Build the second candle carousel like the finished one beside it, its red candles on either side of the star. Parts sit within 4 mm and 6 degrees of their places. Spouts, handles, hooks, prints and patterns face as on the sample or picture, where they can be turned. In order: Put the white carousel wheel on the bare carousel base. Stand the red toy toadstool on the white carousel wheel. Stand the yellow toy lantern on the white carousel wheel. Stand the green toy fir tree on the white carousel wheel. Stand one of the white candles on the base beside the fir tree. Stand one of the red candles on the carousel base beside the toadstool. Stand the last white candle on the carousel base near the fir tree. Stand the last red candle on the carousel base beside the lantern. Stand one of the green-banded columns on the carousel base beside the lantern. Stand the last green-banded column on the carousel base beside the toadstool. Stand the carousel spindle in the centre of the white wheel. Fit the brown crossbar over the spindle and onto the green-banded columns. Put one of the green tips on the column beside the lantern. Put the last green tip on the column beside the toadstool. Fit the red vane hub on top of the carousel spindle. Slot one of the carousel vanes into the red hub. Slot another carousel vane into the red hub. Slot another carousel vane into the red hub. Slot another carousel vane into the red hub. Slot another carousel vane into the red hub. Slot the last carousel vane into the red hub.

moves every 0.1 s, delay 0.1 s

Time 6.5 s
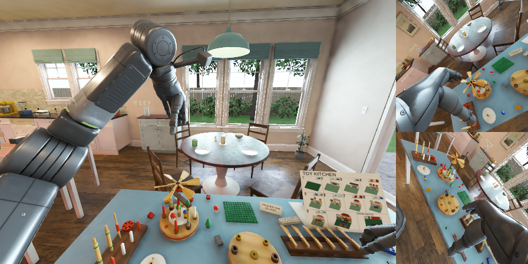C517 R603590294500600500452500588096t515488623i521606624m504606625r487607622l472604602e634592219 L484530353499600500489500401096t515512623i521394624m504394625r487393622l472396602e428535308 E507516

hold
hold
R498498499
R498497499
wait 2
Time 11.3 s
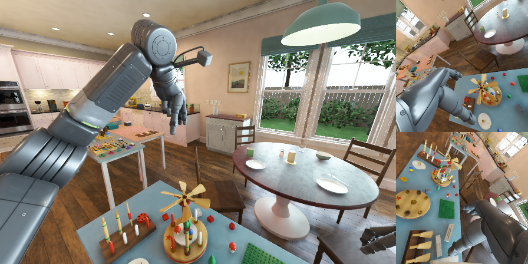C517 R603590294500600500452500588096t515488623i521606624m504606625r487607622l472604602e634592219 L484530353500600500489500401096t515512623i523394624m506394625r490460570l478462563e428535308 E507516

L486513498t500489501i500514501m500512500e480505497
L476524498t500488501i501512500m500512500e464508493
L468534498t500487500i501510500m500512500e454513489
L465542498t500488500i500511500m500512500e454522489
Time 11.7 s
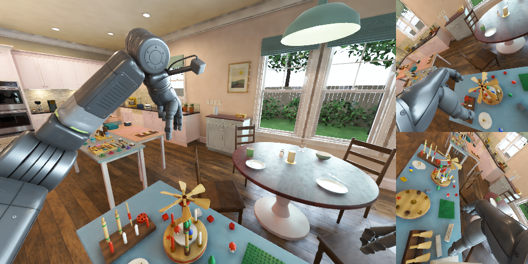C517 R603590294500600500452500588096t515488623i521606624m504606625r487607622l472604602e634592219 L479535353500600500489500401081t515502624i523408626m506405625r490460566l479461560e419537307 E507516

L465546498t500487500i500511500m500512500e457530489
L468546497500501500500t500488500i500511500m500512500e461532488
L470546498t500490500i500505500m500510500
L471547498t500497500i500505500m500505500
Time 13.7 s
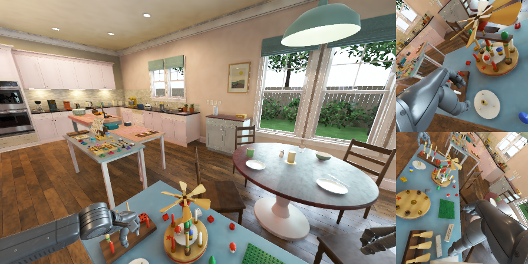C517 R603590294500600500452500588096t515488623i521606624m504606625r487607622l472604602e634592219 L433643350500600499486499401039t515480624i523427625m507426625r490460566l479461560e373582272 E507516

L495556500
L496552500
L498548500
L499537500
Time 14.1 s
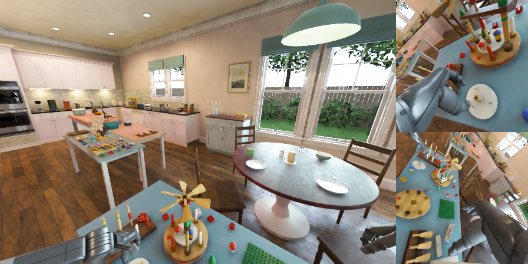C517 R603589294500600500452500588096t515488623i521606624m504606625r487607622l472604602e635592219 L431666350500600499486499401039t515480624i523427625m507426625r490460566l479461560e376589273 E507516

L499526500
L499515500
L500508500
L500503500
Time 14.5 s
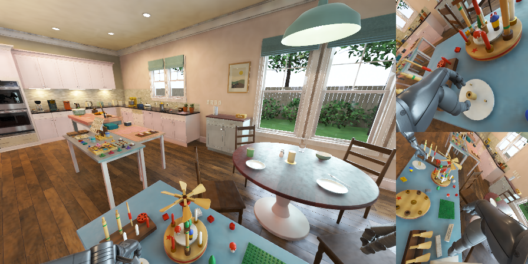C517 R603589294500600500452500588096t515488623i521606624m504606625r487607622l472604602e635592219 L431678350500600500486500401039t515480624i523427625m507426625r490460566l479461560e379595274 E507516

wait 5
L500500500
hold
L500499501
hold
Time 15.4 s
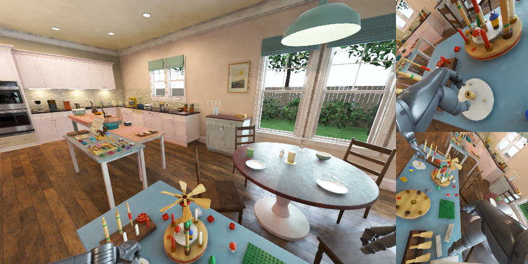C517 R603589294500600500452500588096t515488623i521606624m504606625r487607622l472604602e635592219 L431679350500600500486500401039t515480624i523427625m507426625r490460566l479461560e379596275 E507516

hold
L499501499
L499508499
L499516499
L500520500
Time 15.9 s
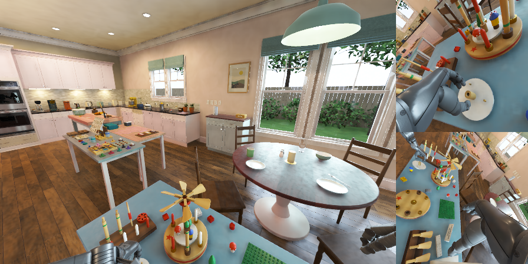C517 R603589294500600500452500588096t515488623i521606624m504606625r487607622l472604602e635592219 L431680350500600500486500401039t515480624i523427625m507426625r490460566l479461560e379596275 E507516

L500520500t500497500i500503500m500502500e506508503
L500514500t500495500i500505500m500505500e504505502
L500507500t500495500i500505500e502502501
Lt500496500i500505500m500505500
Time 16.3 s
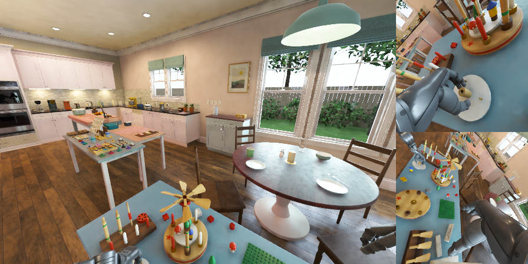C517 R603590294500600500452500588096t515488623i521606624m504606625r487607622l472604602e635592219 L431688350500600500486500401034t515477624i523430625m507429625r490460566l479461560e381600276 E507516

Lt500496500i500505500m500505500
Lt500496500i500505500m500505500
Lt500496500i500505500m500505500
Lt500496500i500505500m500505500
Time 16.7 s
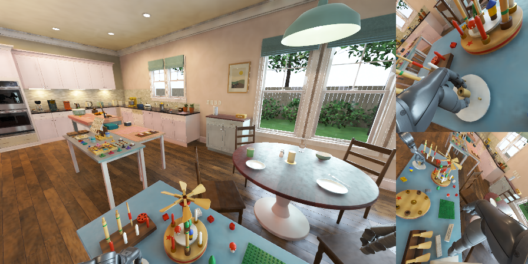C517 R603590294500600500452500588096t515488623i521606624m504606625r487607622l472604602e634592219 L431689350500600500486500401022t515472624i523436626m507435625r490460566l479461560e382600276 E507516

Lt500496500i500506500m500505500
Lt500501500i500501500m500505500
Lt500496499i500502499m500501499
L499498500t500490497i499503498m500502498r500500498l500500498
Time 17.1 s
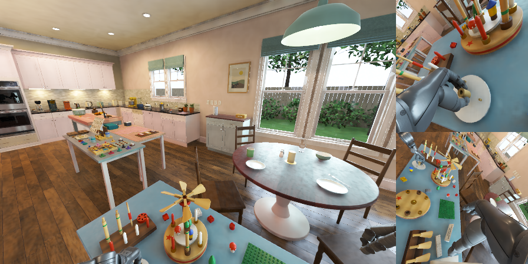C517 R603590294500600500452500588096t515488623i521606624m504606625r487607622l472604602e634592219 L431689350500600500486500401017t515471625i524440626m507440626r490460566l479461560e382600276 E507516

L500489499r500500497l501500497
L503476499500501500500t501491498i499504499
L511463495501503499500i500505499m499504499r500500497l501499497
L520456490500504499500r500500497
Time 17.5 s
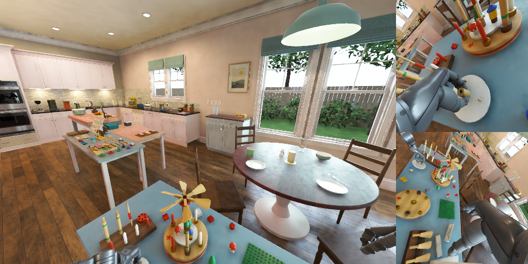C517 R603590294500600500452500588096t515488623i521606624m504606625r487607622l472604602e635592219 L431684350500600500486500401015t515469624i523439625m507439625r490460563l479461557e380598275 E507516

L531459484500505500500t501491497i499506498m500505498r500500497l500500498
L538465481500505500500t501490497i498506498m500505498r500500497l500500498
L543472478500505500500t502489497i498507498l500500498e505499509
L546478477500504500500r500499497l500499498e510503514
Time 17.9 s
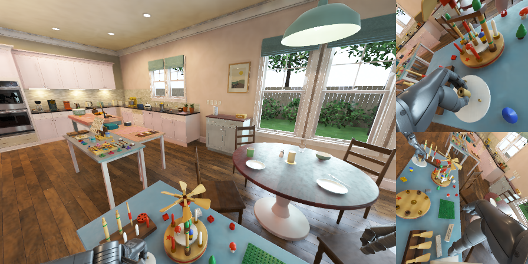C517 R603590294500600500452500588096t515488623i521606624m504606625r487607622l472604602e635592219 L443668344500600501479501402014t515469624i524440625m506440625r490460560l479460554e378593275 E507516

L548484476499504500500l500499498
L550486475499505500500
L549489475500505500500t501489497r499499499l500499499
L550492474500505500500
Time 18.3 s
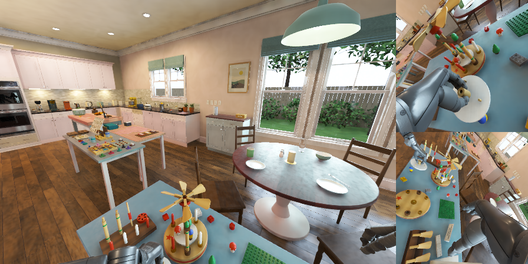C517 R603590294500600500452500588096t515488623i521606624m504606625r487607622l472604602e634592219 L463660334500600500473500404014t515469624i524440626m506440625r491459557l479459552e383596281 E507516

L549495475500504500500e532519522
L549497475499504500500r500499499e536519523
L549498475499504500500e540520521
L549500475500505500500e543521518
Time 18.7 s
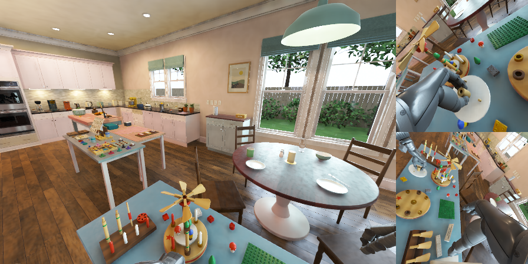C517 R603590294500600500452500588096t515488623i521606624m504606625r487607622l472604602e634592219 L484658323500600500467500406014t515469624i524440626m506440625r490458556l478458551e397604290 E507516

L550502474500505499500e547521515
L549504474500504500500e548520512
L548506475500504500500e550519508
L549508474500505500500e550518504
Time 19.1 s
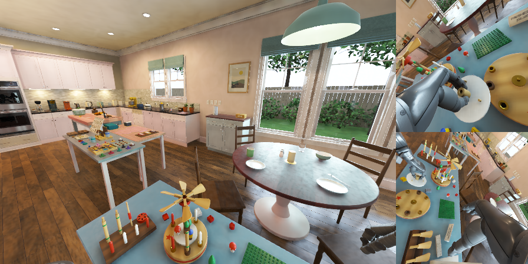C517 R603590294500600500452500588096t515488623i521606624m504606625r487607622l472604602e634592219 L505659313500600500461500408014t515469624i524440626m506440625r490458556l478458551e415613297 E507516

L548511475500505499500e550517500
L547513475500505499500e548516497
L540517479500504500500e541514494
L532519483500503500500e533512492
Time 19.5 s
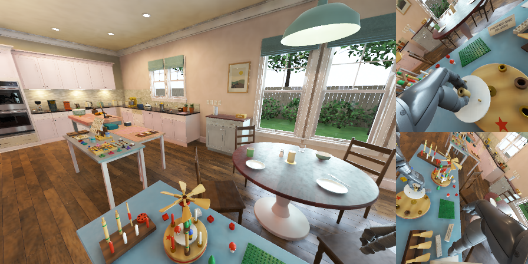C517 R603590294500600500452500588096t515488623i521606624m504606625r487607622l472604602e634592219 L525664302500600500455500411014t515469624i524440626m506440625r490458556l478458551e436620298 E507516

L519519490500502499500e518508493
L508517496500502499500
L501511499
L499505500
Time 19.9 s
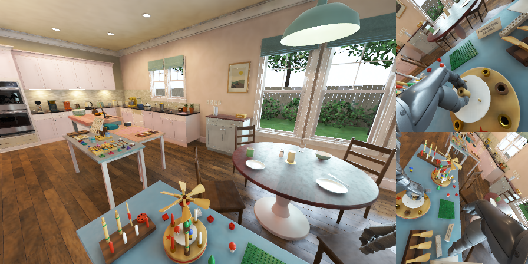C517 R602590294500600500452500588096t515488623i521606624m504606625r487607622l472604602e634591220 L535672298500600500452500412014t515469624i524440626m506440625r490458556l478458551e444624295 E507516

L499501500
hold
hold
hold
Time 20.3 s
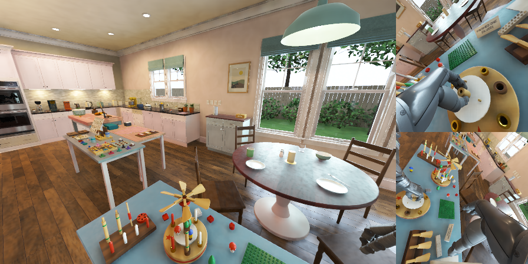C517 R603590294500600500452500588096t515488623i521606624m504606625r487607622l472604602e634591219 L535673297500600500451500413014t515469624i524440626m506440625r490458556l478458551e445625294 E507516

hold
hold
hold
L498499501
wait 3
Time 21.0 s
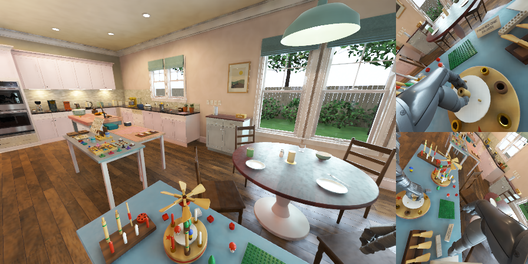C517 R603590294500600500452500588096t515488623i521606624m504606625r487607622l472604602e634591219 L535673298500600500451500413014t515469624i524440626m506440625r490458556l478458551e444625294 E507516

hold
L499500500
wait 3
L499500499501496497500
L499501498501494495500
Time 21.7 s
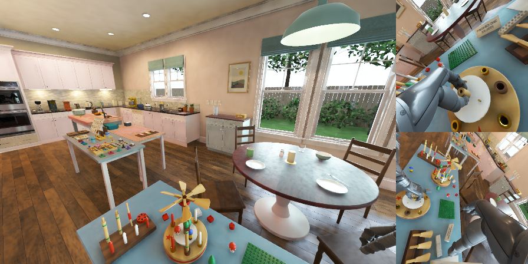C517 R603590294500600500452500588096t515488623i521606624m504606625r487607622l472604602e634591219 L535674298500600500451500413014t515469624i524440626m506440625r490458556l478458551e444625294 E507516

L499502499501495496500
L499503500
L499503500
L499503500
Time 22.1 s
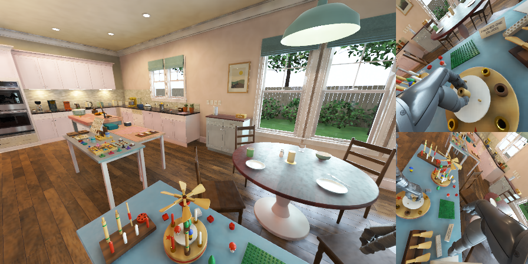C517 R603590294500600500452500588096t515488623i521606624m504606625r487607622l472604602e634591220 L535675297505600502457503410014t515469624i524440626m506440625r490458556l478458551e443627292 E507516

L499504500
L499504500
L499504500
L499504500
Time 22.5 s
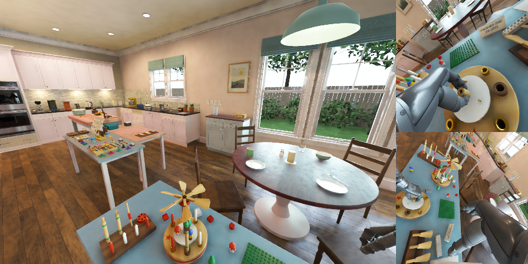C517 R603590294500600500452500588096t515488623i521606624m504606625r487607622l472604602e634591219 L535677297505600502457503410014t515469624i524440626m506440625r490458556l478458551e443628292 E507516

L499504500
L499503500
hold
L499500500
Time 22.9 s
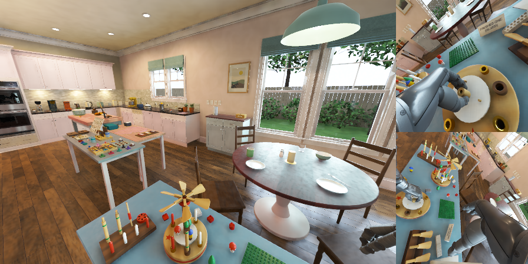C517 R603590294500600500452500588096t515488623i521606624m504606625r487607622l472604602e634591219 L535678297505600502457504410014t515469624i524440626m506440625r490458556l478458551e443628291 E507516

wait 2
L500499500t501495499i499504499m500502499
L500498500t501500500i500501500m500501500
Lt500501500i500499500m500499500
Lt500501500i500498500m500498500
Lt500502500i500498500m500497500
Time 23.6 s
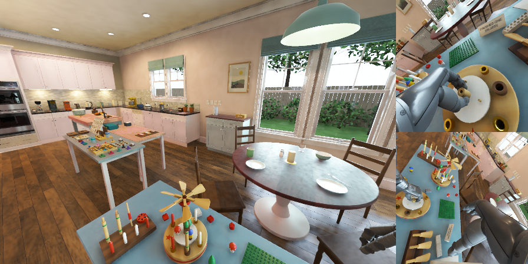C517 R603590294500600500452500588096t515488623i521606624m504606625r487607622l472604602e634591219 L535678297505600502457503410017t515471624i524439626m506439625r490458556l478458551e443628291 E507516

Lt500503500i500497500m500497500
Lt500508500i500490500m500491500r500500503l500502502
Lt500508500i500489499m500490500r500501504l501502503
Lt500505500i500492499r500503504l501502506
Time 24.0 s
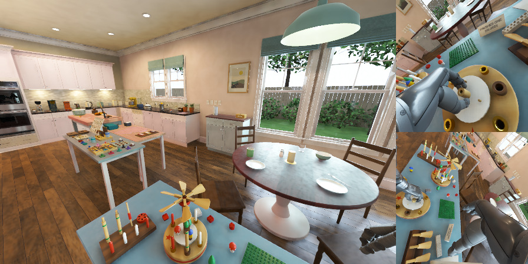C517 R603590294500600500452500588096t515488623i521606624m504606625r487607622l472604602e634592219 L535678297505600502457503410030t515476624i524431626m506432625r490458558l478459552e443628291 E507516

Lt500502500i500497500r500501505
Lr500501505 E500502
Lr500500504l500500502 E497518
Ll500500502 E493547
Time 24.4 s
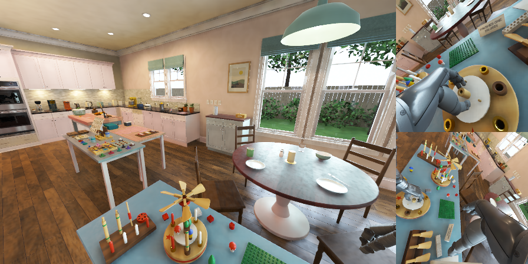C517 R603590294500600500452500588096t515488623i521606624m504606625r487607622l472604602e634591220 L535678297505600502457503410038t515480624i524426626m506427625r490460564l479461558e443628291 E507516

E488582
Lr500500501 E483611
E481627
E481624
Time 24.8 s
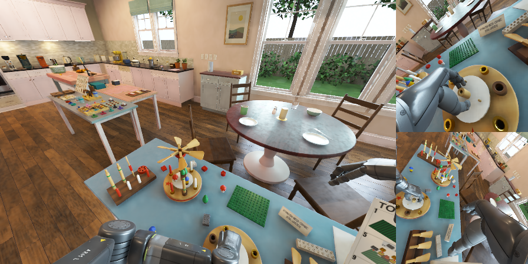C536 R599581300500600500448500585096t515488623i521606624m504606625r487607622l472604602e634583227 L531669299505600502462503408038t515480624i524426626m506427625r490460566l479461559e440619288 E504536

E485605
E490571
hold
hold
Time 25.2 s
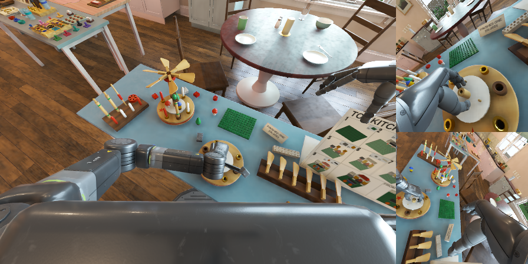C561 R594571311500600500443500582096t515488623i521606624m504606625r487607622l472604602e634573240 L526659306504600502467503406038t515480624i524426626m506427625r490460566l479461559e436609289 E500560

hold
hold
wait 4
Ri501500500r500487501l500497502
Ri502500500m501500500r500460494l502476507
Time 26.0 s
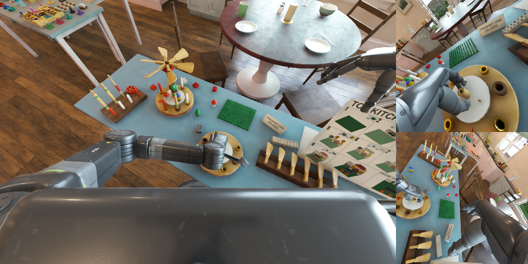C563 R594570312500600500442500582096t515488623i521606624m504606625r487607622l472604602e634572241 L526659307504600502468503405038t515480624i524426626m506427625r490460566l479461559e436609289 E500562

Ri502500500m502500500r502440468l506444494
Rm502500500r503451451l507440465
Rr503478455l504465454
Rl501493468
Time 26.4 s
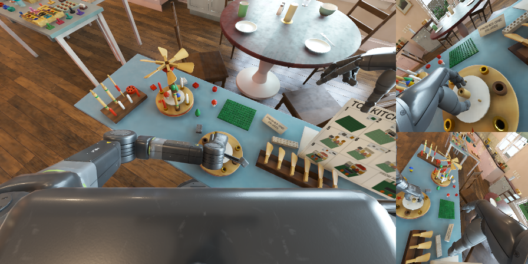C563 R594570312500600500442500582096t515488623i523606624m506606625r489544591l477547595e634572241 L526659307504600502468503405038t515480624i524426626m506427625r490460566l479461559e436609289 E500562

Rl500501487
Rr500500497l501500495
Rl501500497e498506504
Re495513510
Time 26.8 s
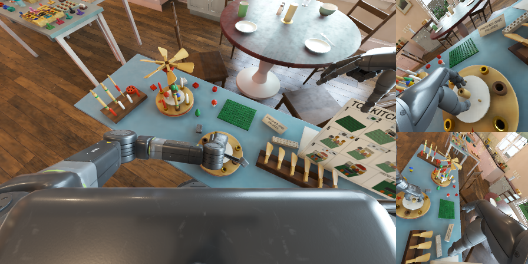C563 R594570312500600500442500582096t515488623i523606624m506606625r490540567l479539561e634572241 L526659307504600502468503405038t515480624i524426626m506427625r490460566l479461559e436609289 E500562

Re493517514
Re492517515
hold
hold
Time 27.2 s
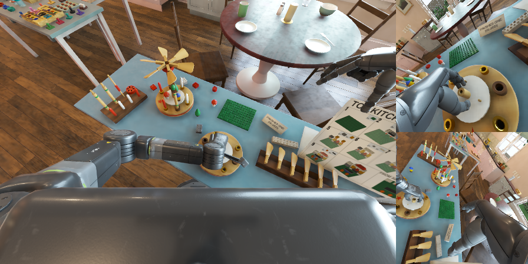C563 R594570312500600500442500582096t515488623i523606624m506606625r490540566l479539560e631578246 L526658307504600502468503405038t515480624i524426626m506427625r490460566l479461559e436609289 E500562

L499499500
hold
hold
L499489500
R498500501t500503501i500494501m500497500 L499476500500501500500e501492509
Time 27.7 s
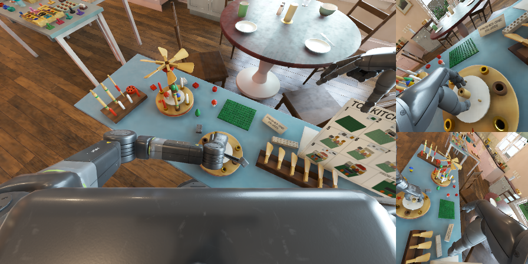C563 R594570312500600500442500582096t515488623i523606624m506606625r490540566l479539560e631578247 L526658307504600502468503405038t515480624i524426626m506427625r490460566l479461559e436609290 E500562

R492502508500501500500t500508501i500489501m500492500e503493499 L497461501500504500500e498485515
R483504517500502500500t500512501i501486501m500488500 L494453503500507500500e494480518
R474507526500503500500t500511500i501488500m500488500e506479508 L488450505499509501500e488476519
R468511533500503500500t500511500i500489500m500488500e501485521 L482451508499511501500e482474518
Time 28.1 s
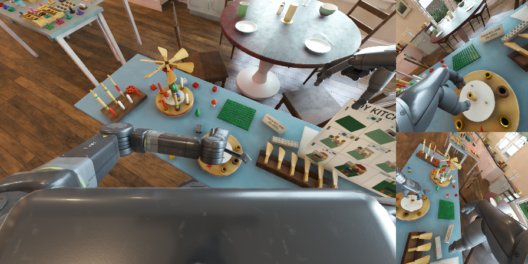C563 R591571315500600500443500582085t515496624i523594626m506598625r490540566l479539560e632575247 L525644307505600502463504407038t515480624i524426626m506427625r490460566l479461559e434603295 E500562

R465514538501504500500t500512500i500490500m500488500e493499534 L476454511500511501500e473472516
R462516540501505500500t500507500i500496500m500489500e484513545 L470456513500511500500e467469512
R461517540501505501500t500505500i500496500m500495500e477520547 L466460515499511500500
R461519539501504500500t500504500i500498500m500497500e473522545 L462463516499512501500
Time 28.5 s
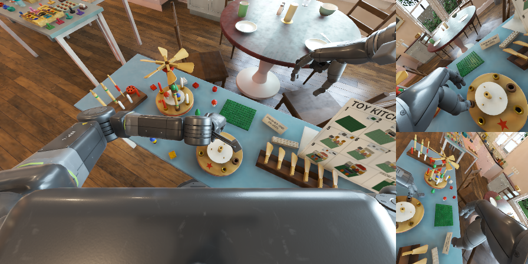C563 R577577329501600499448501585058t515509624i524582626m506583625r490540566l479539560e630573260 L516625311504600501449503414038t515480624i524426626m506427625r490460566l479461559e423592301 E500562

R462520538501504500500t500508499i500495499m500496499r500500499l500500499 L459467517500512501500
R464521537501504500500t500501500i500499500m500499500r499500500l499500500 L458470517500511501500
R465523535501504500500t500500501i500501500l499500500 L456473518500511500500
R465525535501505500500t500499500r500500501l500500501 L455475518500511500500
